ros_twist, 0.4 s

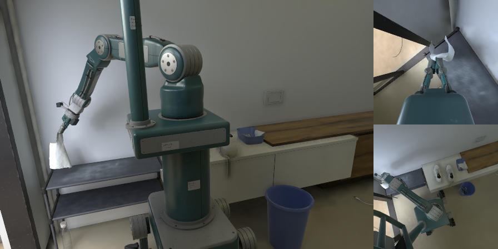R 562 489 673, 14 61 -78, 82 -51 -25, 0. Base. Camera -796 235 1052, 92 -28 -29, -30 -95 -3

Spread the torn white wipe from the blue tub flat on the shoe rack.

twist: {linear: {x: -0.006, y: -0.154, z: -0.102}, angular: {x: -0.04, y: 0.14, z: 0.07}}
gripper: {position: 0.000}
cmd_vel: {linear: {x: 0.000, y: 0.000}, angular: {z: 0.000}}
